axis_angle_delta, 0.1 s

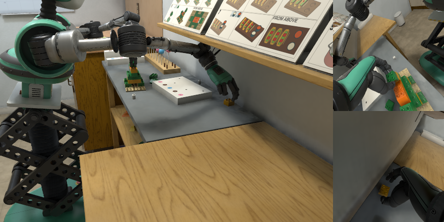R 744 -299 864, 31 4 -95, 16 -99 1, 52, tips 15 13 124, 24 80 126, 6 80 126, -10 40 66, -21 39 60. L 420 56 953, 0 0 -100, 12 99 0, 25, tips 17 -25 124, 25 -65 126, 7 -65 125, -10 -43 56, -22 -42 51. Base. Camera 162 -1233 1267, 29 87 -40, 95 -32 -1

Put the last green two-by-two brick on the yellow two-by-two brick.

right position: 0.0 0.0 0.0; gripper: 5.2; thumb: 0.0 0.0 0.0; index: 0.0 0.0 0.0; ring: 0.0 0.0 -0.1; little: 0.0 0.0 0.0
left position: 0.0 -0.2 0.0; rotation: -0.45 0.56 0.70 0.7; gripper: 1.0; thumb: 0.6 -3.9 -1.7; index: -0.5 2.1 -0.8; middle: -0.1 1.9 -0.8; ring: 0.0 0.0 0.0; little: 0.0 0.0 0.0
base: 0.0 0.0 0.0
